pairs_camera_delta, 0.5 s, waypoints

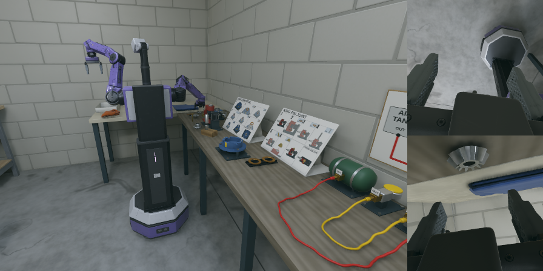R -52 -331 2320, -14 27 95, -98 7 -17, 84. L -908 -528 1698, 1 94 34, 95 -11 28, 94. Base. Camera 556, -1 -94 -34

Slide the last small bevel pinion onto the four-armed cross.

R: position x=-2 y=+36 z=+25 rotation rx=-0.1 ry=+6.6 rz=+1.7 grip=-12 | base forward=+0 left=+0 turn_left=+0.0
